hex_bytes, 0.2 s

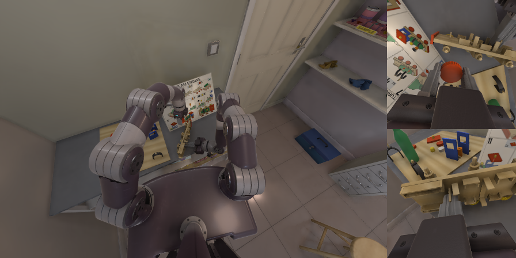R -43 772 347, -87 42 24, 27 0 96, 4. L -78 671 475, 0 100 0, -22 0 -97, 43. Base. Camera 836, 0 85 52, 100 0 0

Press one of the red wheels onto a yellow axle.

7FE8017FC800800800FFF8F47598958077FF83DA69800800800
